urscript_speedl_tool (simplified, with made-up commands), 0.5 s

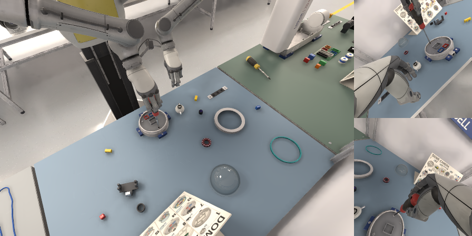R -109 505 437, 3 100 -1, 49 -2 -87, 26, tips 15 28 134, 26 69 135, 7 71 135, -11 65 132. L -48 611 675, 0 100 0, -40 0 92, 42, tips 14 -22 134, 26 -80 135, 7 -80 135, -11 -44 71. Base. Camera 705, -3 81 59, 100 4 0

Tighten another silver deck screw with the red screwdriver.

right: speedl(in_tool([-0.001, 0.000, 0.000, 0.00, -0.02, 0.04]), a=5)
right: rq_move(228)
right: set_thumb([0.000, 0.000, 0.000])
right: set_index([0.000, 0.000, 0.000])
right: set_middle([0.000, 0.000, 0.000])
right: set_ring([0.000, 0.000, 0.000])
left: speedl(in_tool([0.000, 0.000, 0.000, 0.00, 0.00, 0.00]), a=5)
left: rq_move(152)
left: set_thumb([0.000, 0.000, 0.000])
left: set_index([0.000, 0.000, 0.000])
left: set_middle([0.000, 0.000, 0.000])
left: set_ring([0.000, 0.000, 0.000])
set_base([0.000, 0.000, 0.000])
